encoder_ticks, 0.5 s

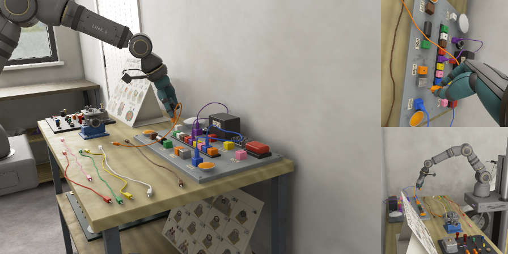R joints -1 29 -17 90 16 36 -73, 559 -126 146, -1 -52 -85, 74 57 -36, 1, tips 13 28 105, 14 46 106, 6 37 55. Torso joints 578. Base. Camera 135 -1035 378, 45 85 -26, 88 -48 -6
2041,2374,1854,3077,2230,2461,1220,1,13,28,105,14,46,106,6,37,55,578,0,0,2048

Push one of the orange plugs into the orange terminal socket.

1945,2377,1807,3227,2282,2135,1402,0,13,39,102,16,36,103,6,37,55,578,0,0,2048
